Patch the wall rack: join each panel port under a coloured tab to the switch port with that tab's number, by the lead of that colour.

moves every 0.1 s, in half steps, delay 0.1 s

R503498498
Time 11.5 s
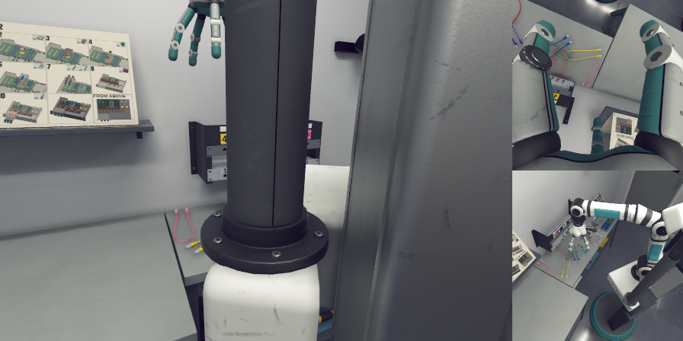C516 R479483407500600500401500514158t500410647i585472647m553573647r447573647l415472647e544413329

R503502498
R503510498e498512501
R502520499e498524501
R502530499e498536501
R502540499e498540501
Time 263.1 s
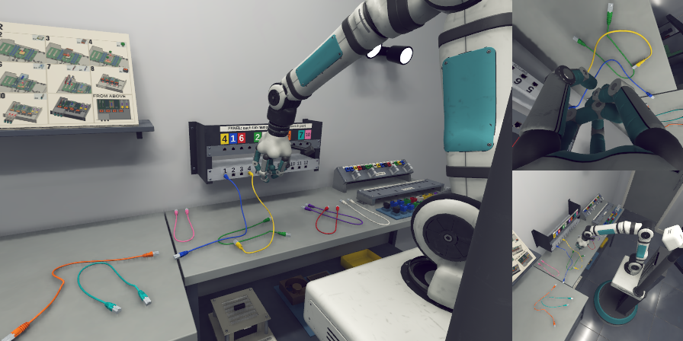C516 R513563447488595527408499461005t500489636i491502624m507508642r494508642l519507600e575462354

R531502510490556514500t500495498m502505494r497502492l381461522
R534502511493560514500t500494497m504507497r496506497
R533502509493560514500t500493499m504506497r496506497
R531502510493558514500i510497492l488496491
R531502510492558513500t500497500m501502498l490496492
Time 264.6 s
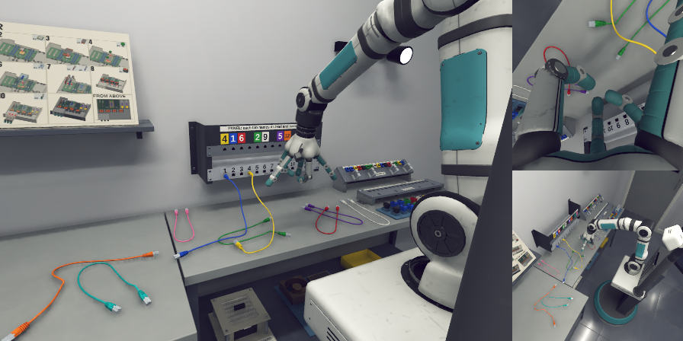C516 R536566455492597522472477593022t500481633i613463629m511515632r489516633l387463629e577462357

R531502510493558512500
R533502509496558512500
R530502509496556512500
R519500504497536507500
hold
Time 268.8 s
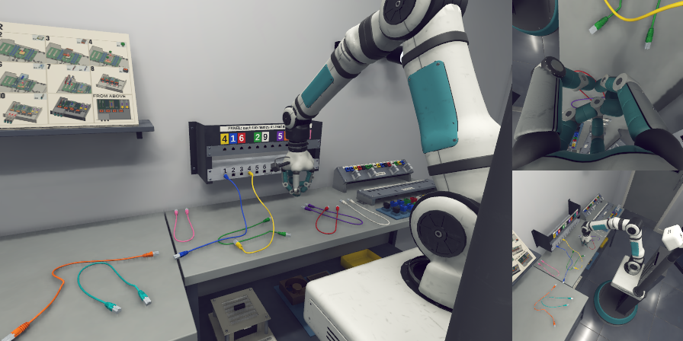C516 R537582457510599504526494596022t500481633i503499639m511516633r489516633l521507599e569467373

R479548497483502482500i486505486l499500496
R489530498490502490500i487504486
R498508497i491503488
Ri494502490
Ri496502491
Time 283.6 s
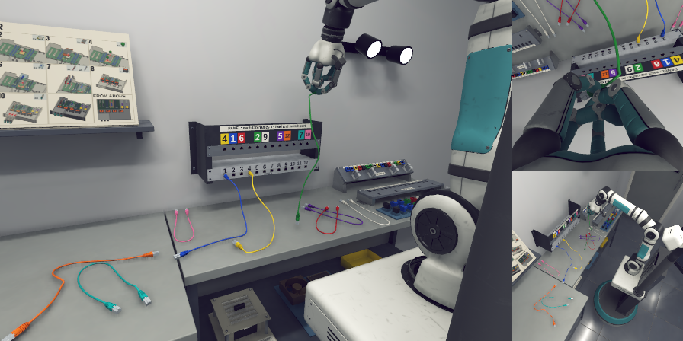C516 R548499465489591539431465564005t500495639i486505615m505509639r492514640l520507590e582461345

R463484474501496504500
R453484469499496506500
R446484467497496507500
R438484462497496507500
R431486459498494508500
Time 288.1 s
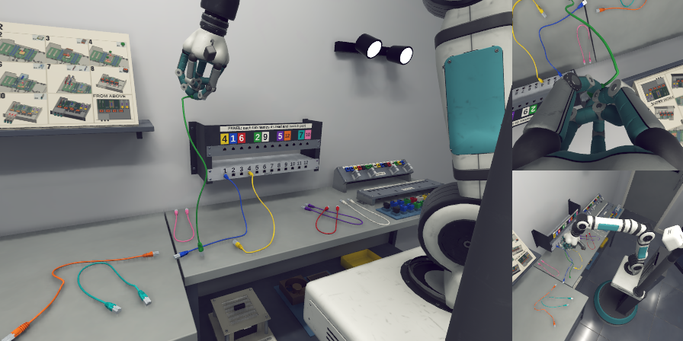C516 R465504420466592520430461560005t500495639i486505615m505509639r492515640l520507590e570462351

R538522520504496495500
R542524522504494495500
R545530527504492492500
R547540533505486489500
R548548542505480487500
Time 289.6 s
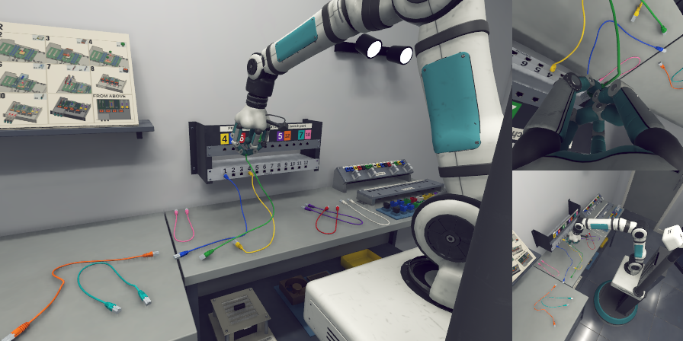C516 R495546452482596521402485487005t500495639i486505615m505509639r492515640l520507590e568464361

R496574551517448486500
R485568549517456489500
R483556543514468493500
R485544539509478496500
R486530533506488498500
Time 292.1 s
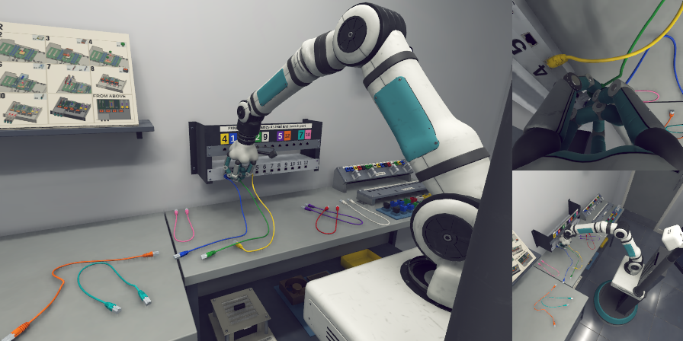C516 R487575478483595528420503441005t500495639i486505615m505509639r492514640l520507590e553477384

hold
hold
R499498503501504497500
R499498506501506494500
R497498507501506494500
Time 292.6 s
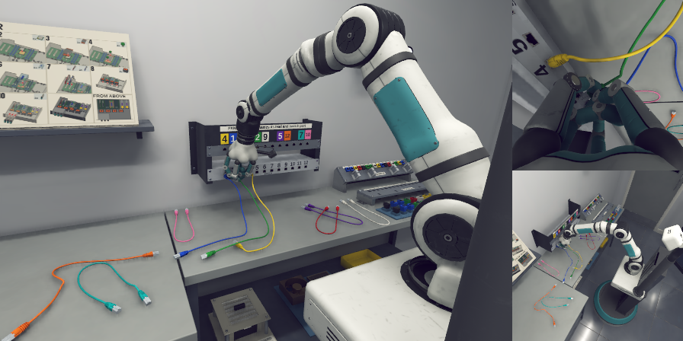C516 R487574478485595528419504442005t500495639i486505615m505509639r492515640l520507590e553477384

R499498506501504494500
R499498503
R499498503
R501498504
hold
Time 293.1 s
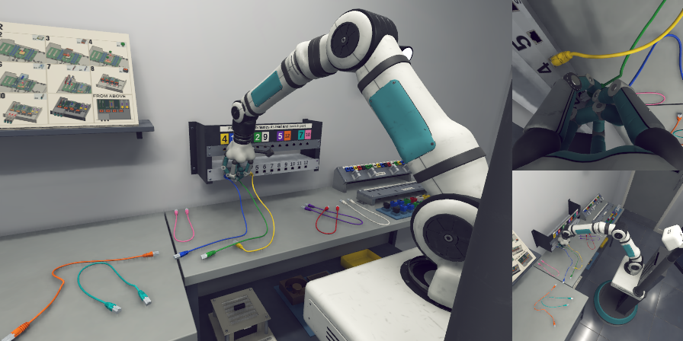C516 R486575480489595529418507444005t500495639i486505615m505509639r492514640l520507590e551479385

R504500502
R506502501
R506502501
R506502501
R507500500
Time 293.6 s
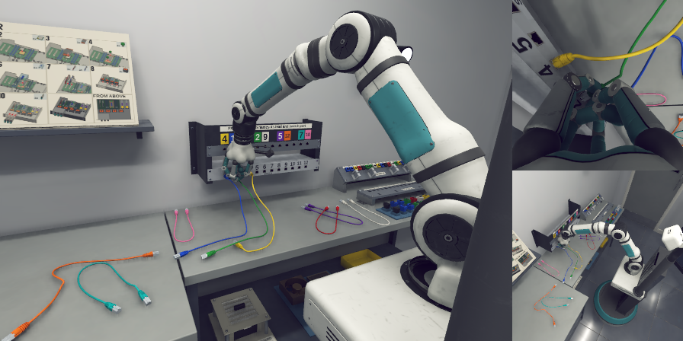C516 R486575481489595529418507444005t500495639i486505615m505509639r492514640l520507590e551479386

R507500500
R508498502
R507498503500502500500
hold
R503498501500504500500
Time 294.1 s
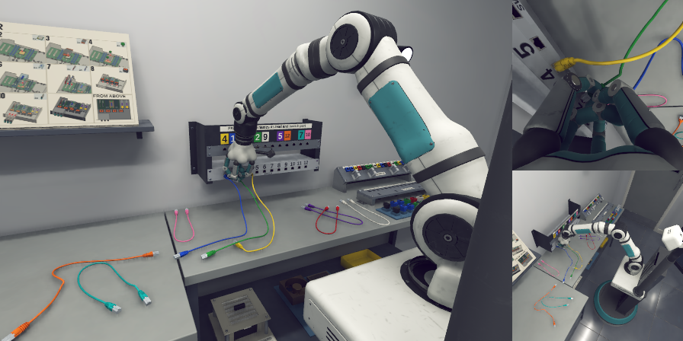C516 R487576481489595529417507444005t500495639i486505615m505509639r493515640l520507590e551479386

R503498501500506500500
R500498500500506500500
R500498500500508500500
R500498500500508500500
R500498500500508500500
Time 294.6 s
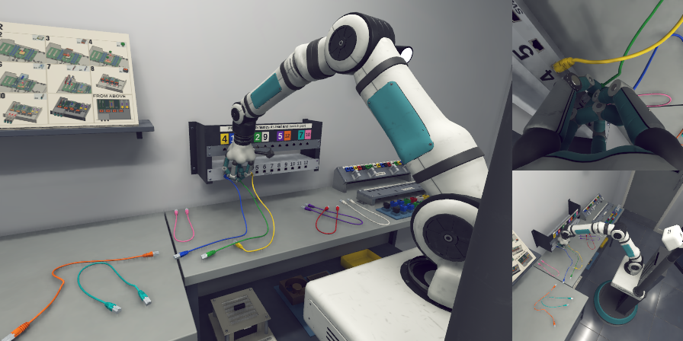C516 R487576481491595529414507449005t500495639i486505615m505509639r493515640l520507590e550480386

R499498498500508500500
R497498499501508502500
R497498499501508502500r502489494
R496496501500510500500r501489495
R496496501500510500500
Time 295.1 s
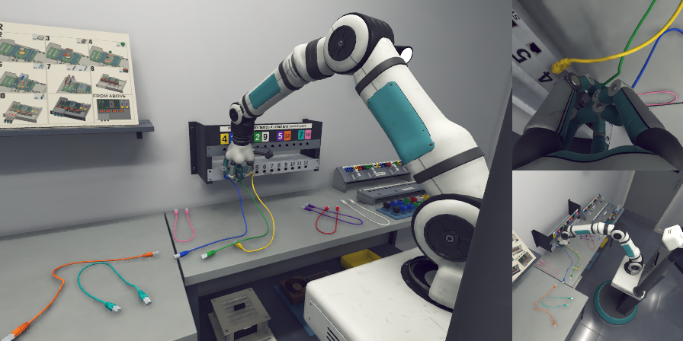C516 R487576481493595530411507455005t500495639i486505615m506509639r494515640l520507590e550480386

R496498501500508500500
R496500501500508500500
Rr499494497
hold
R497500502500502500500
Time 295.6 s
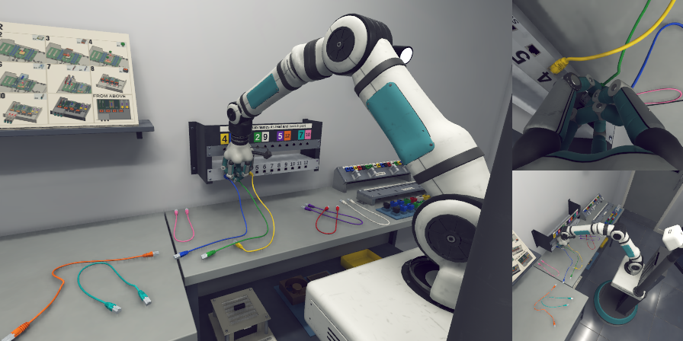C516 R486575480494595530409507460005t500495639i486505615m506509639r495515640l520507590e549480386

hold
hold
R495500503500504500500
R494500502500508500500
R492498503500508500500
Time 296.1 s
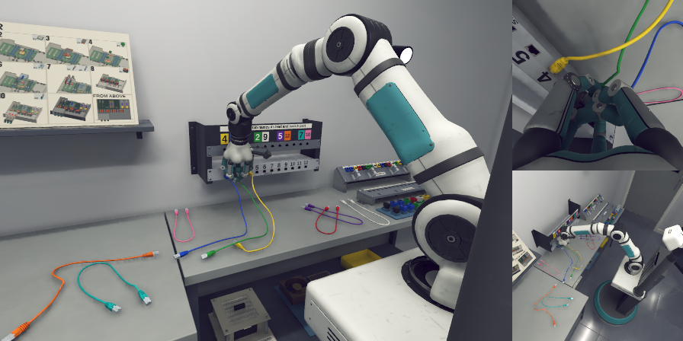C516 R486575480495595530408507462005t500495639i486505615m506508639r496515639l520507590e549480386

R492500503500508500500
R491498504503508501500
R491498504
R491496504506502501500
R491494504508502504500
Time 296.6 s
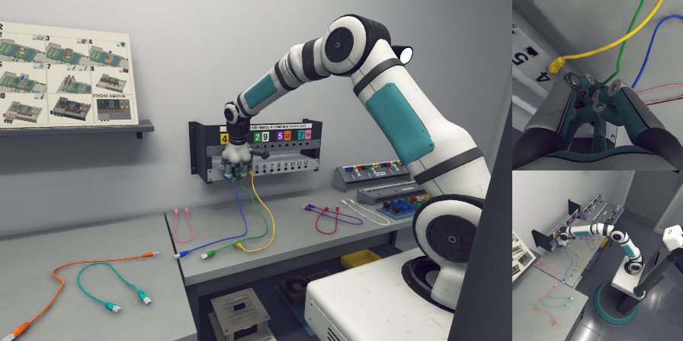C516 R485575480496595531406507467005t500495639i486505615m506508639r496515639l520507590e548481386

R489494505508500504500
R489492505509500503500
R489490505511500505500
R490490507511500505500r499494498
R491490508511500505500r500494498
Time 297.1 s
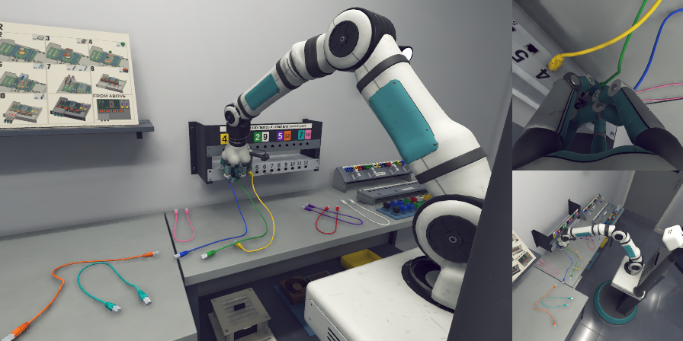C516 R484574480494592538405507468006t500495639i486505615m507508639r495516640l520507590e549479384

R494490509511498505500m495493494r499495498
R494490509508498504500
hold
hold
hold
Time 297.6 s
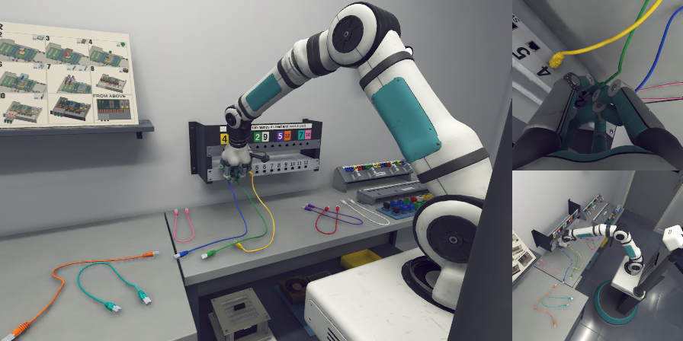C516 R484574480492590542405506468006t500495639i486505615m508509639r495516639l520507590e550477382

hold
hold
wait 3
R497494507
R498494504501500502500
R499496503
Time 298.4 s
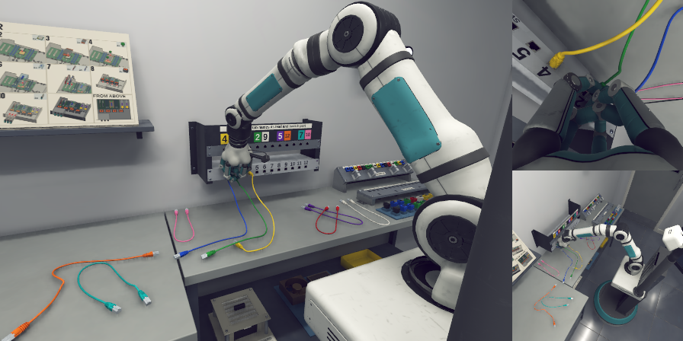C516 R484574480492590542405506468006t500495639i486505615m508509639r495516640l520507590e550477382

R500496500
R502498499500500500500
hold
hold
hold
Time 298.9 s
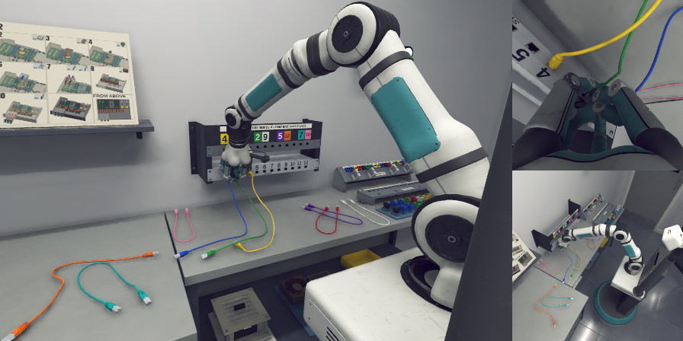C516 R484575479492591542405506469006t500497638i486505615m507510640r495517640l520507590e550477382

Rt500514487r499494498
Rt500515487r499495498
hold
hold
Rm496490493r500494498
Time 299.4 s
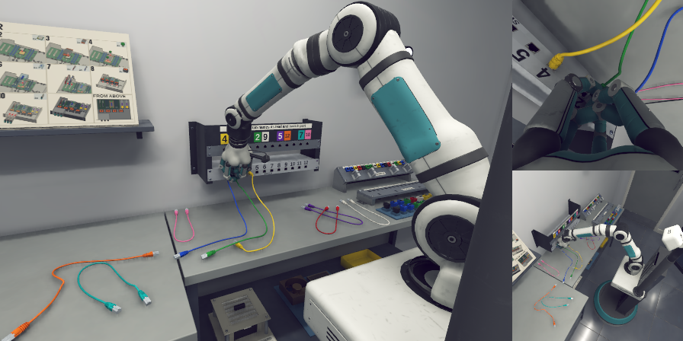C516 R484574479492591542405506469007t500497638i486505615m507511640r494518640l520507590e550477382

hold
hold
hold
hold
hold
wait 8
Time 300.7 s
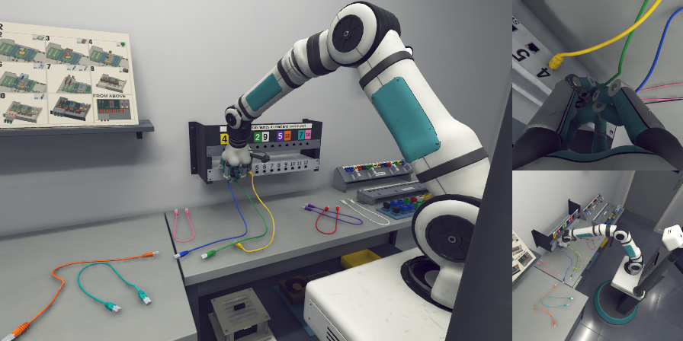C516 R484574479492591542405506469007t500497638i486505615m507511640r495519640l520507590e550477382

R502498499
R502498496500500500500
R503498493
R504498492
R506498491
R506498491
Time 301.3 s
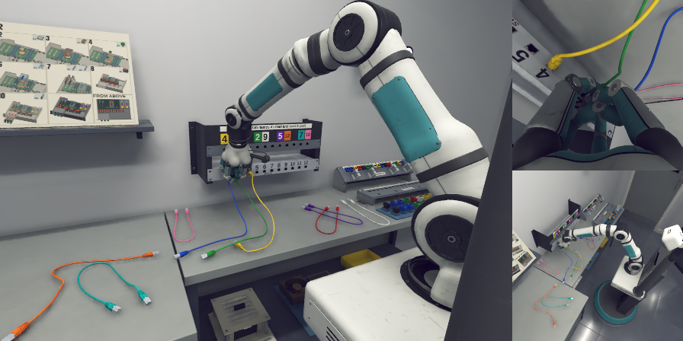C516 R485574478492591542405506469007t500498638i486505615m507511640r494519641l520507590e550477381

R506498494
R504498495
R505498497497494499500
R508498497493488497500
R510496500491480497500
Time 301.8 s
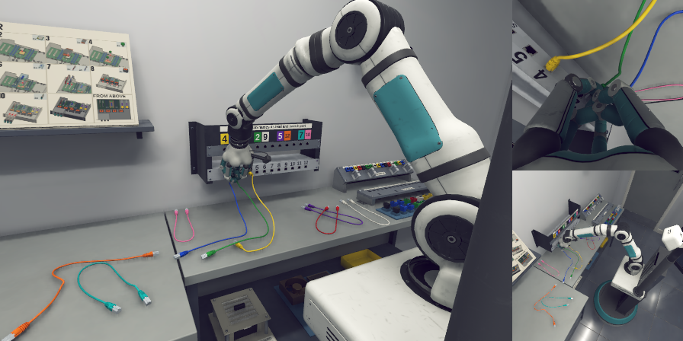C516 R485575477492591540406507466007t500498638i486505615m507511640r494519641l520507590e551476380

R509498503489474495500
R509498503488472493500
R507498503488472493500
R506496501493482497500
R504498499499494498500
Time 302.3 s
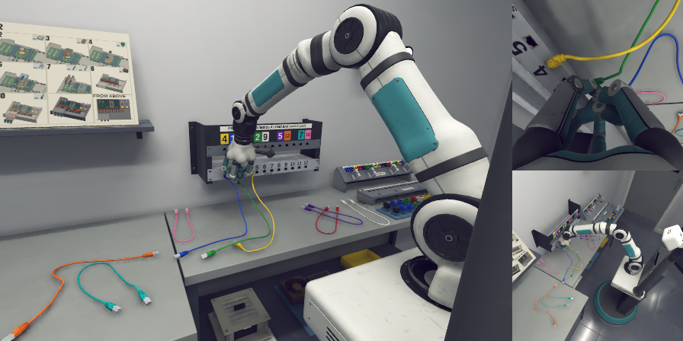C516 R487575478489595529417507445004t500501635i486505615m507510639r493515640l520507590e552477384

hold
hold
hold
hold
hold
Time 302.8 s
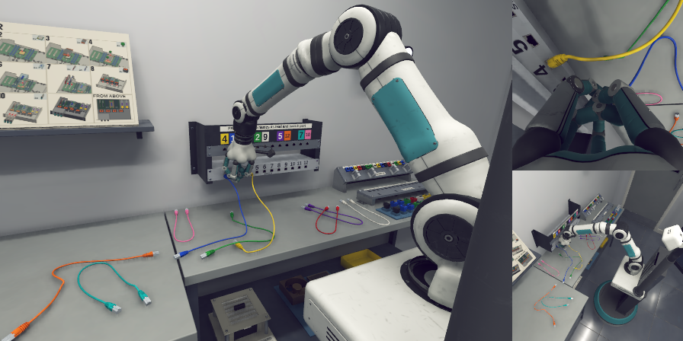C516 R487575478489595529417507444004t500502635i486505615m507510639r493514639l520507590e552477384

hold
hold
hold
hold
hold
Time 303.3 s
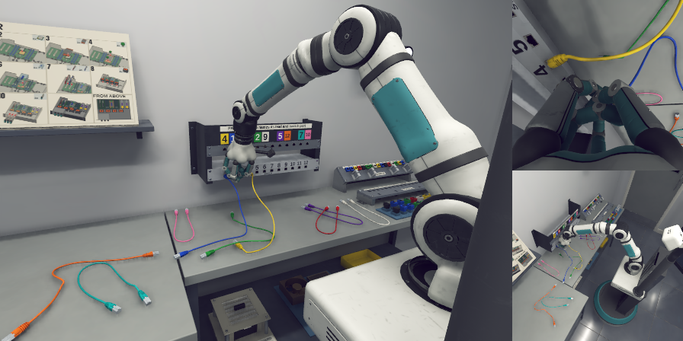C516 R487575478489595529417507444004t500502635i486505615m507510639r493514639l520507590e552477384

hold
hold
hold
hold
R508482487499500498500
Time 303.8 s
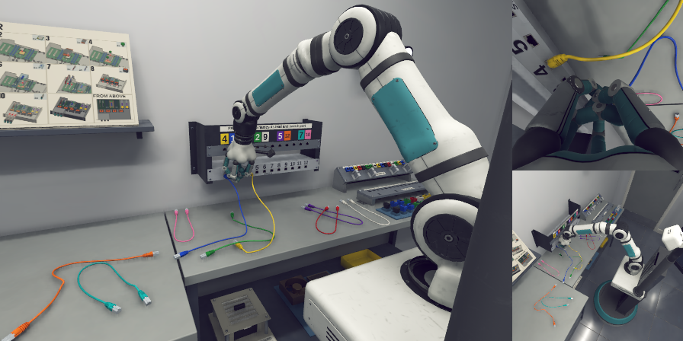C516 R487575478489595529417507444003t500501635i486505615m507510639r493514639l520507590e552477384

R515466475496500498500
R517458464495500496500
R515460458494500499500
R514466442
R513470426498500504500
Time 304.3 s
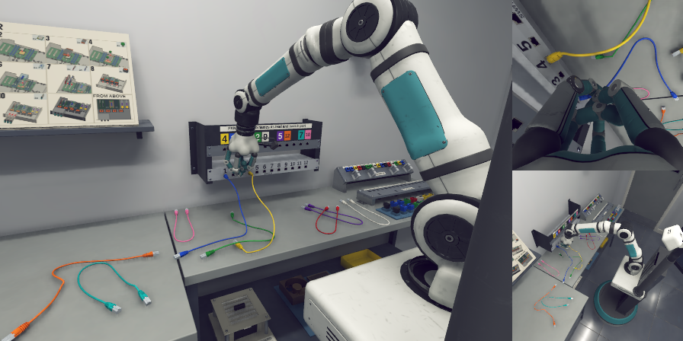C516 R490566470490596526417507444004t500502635i486505615m507510639r493514639l520507590e555473379

R510474416500498507500
R509478414501498509500
R511480413498500508500
R510480418498500508500
R507486449
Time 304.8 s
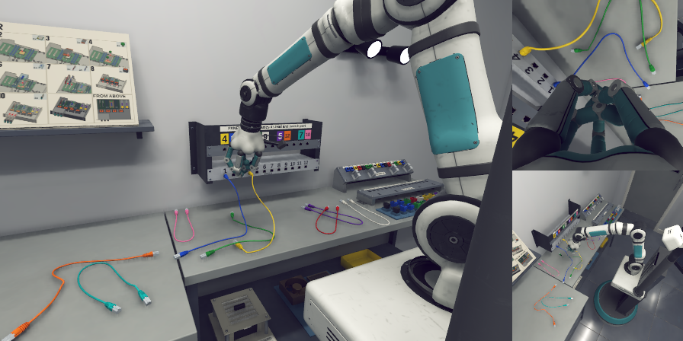C516 R492561447484595526417501444004t500502635i486505615m507510639r493514639l520507590e565465362

R504494481
hold
hold
hold
hold
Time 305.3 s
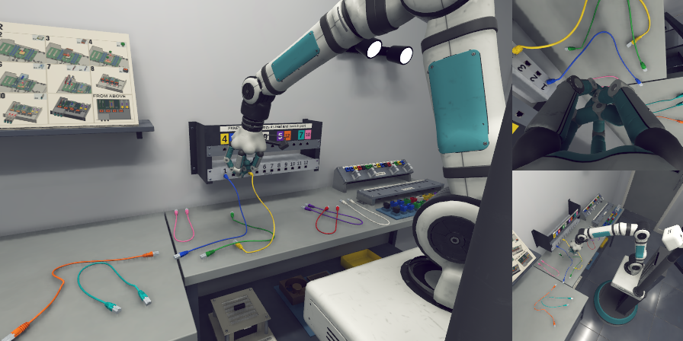C516 R492560443483595526418500443003t500501635i486505615m507510639r493514639l520507590e569463358

R489504483501474494500t500491500i536488532m497495494r503491493l467489550
R473512467502448489500t500489498i597468533m499497493r501494493l405469561
R466514460503438486500t500486500i617463514m501501494r499498494l370457534
R467514462504438488500t500498491i608468501m503506496r497504496
R470514463504438488500t500493497i553484480m504506498r496506499l432478478
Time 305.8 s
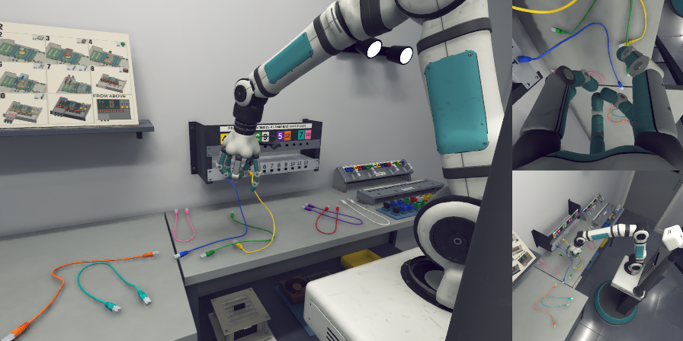C516 R486562436482596521443507418008t500488635i575475651m507509633r493509633l430477652e567463358

R469516458504438488500t500494498i518495488l478493486
R464518454500444490500t500496500i507499495l491497493
R463520453496458493500i506498495
R474518465488496501500t500500499i505498496
R488512479484536508500i504499497
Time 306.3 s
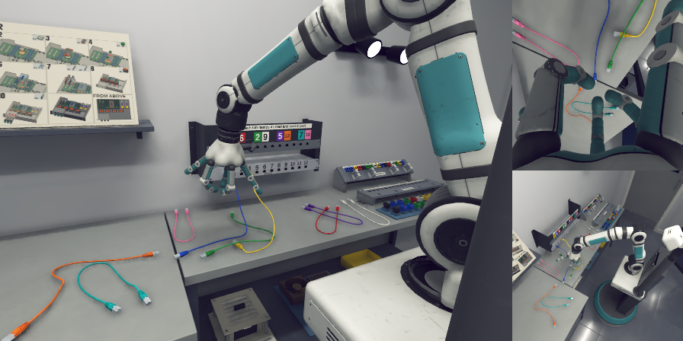C516 R477568425483598512486510401022t500480634i607465635m511515633r489515633l387463629e562465359

R499508488483558511500i504499497
R502506492483562511500i504499496
R500506493482560510500
R500508493480560506500i503499497
R502508492480560506500
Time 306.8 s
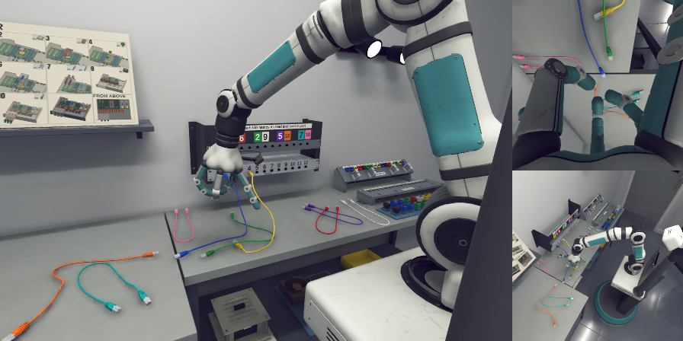C516 R475570422479598507439492421021t500481632i611464631m511515633r489515633l387463629e561465360

R502506492482560505500
R502506492482560505500
R501506494482560505500
R501508494481560503500
R502508492479560502500
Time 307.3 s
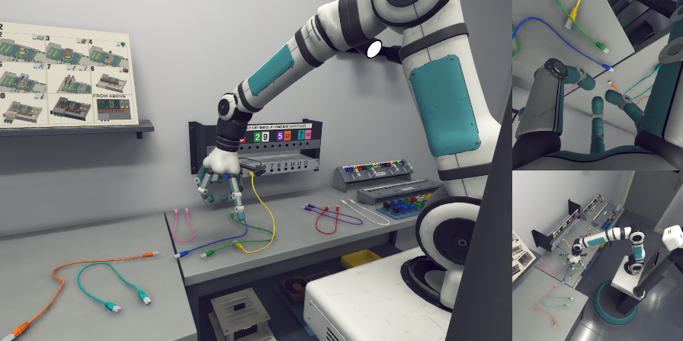C516 R475573420477597502408479468021t500481632i613464629m511515633r489515633l387463629e560466361

R502506492479560505500
R502506492479560505500
R500506493479560502500
R500506493480558499500
R500506493478558500500
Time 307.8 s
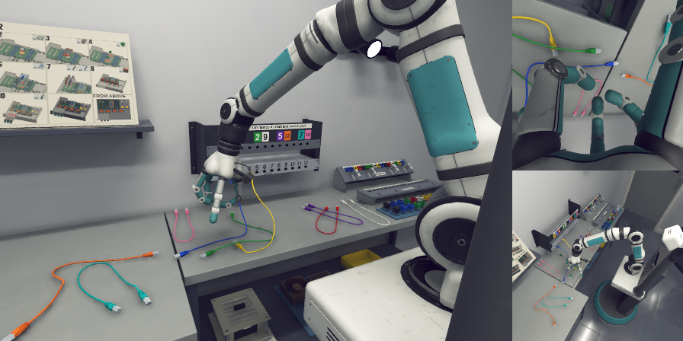C516 R474575418475597496406477527021t500481632i613464629m511515633r489515633l387463629e559466362

R500506493478560500500
R502508492478560500500
R503508493478558500500
R503506493477558499500
R500506493478558496500
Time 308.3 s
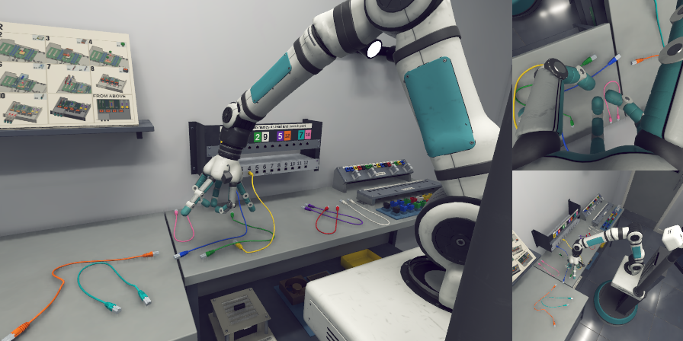C516 R474577416472596491435488575021t500481632i613464629m511515633r489515633l387463629e559467364

R500508493478558496500
R502508492476558497500
R502506492476558497500
R502506492475558495500
R500506493477558494500
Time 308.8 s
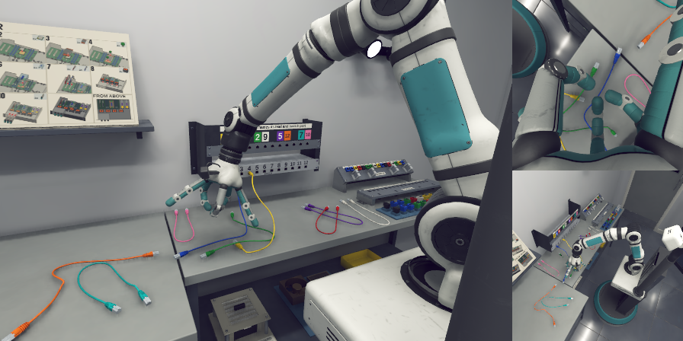C516 R473580414470594486484509598021t500481632i613464629m511515633r489515633l387463629e558467365

R500506493476556492500
R502506492474556494500
R503508493473558496500
R502508492474558494500
R500506493476556490500
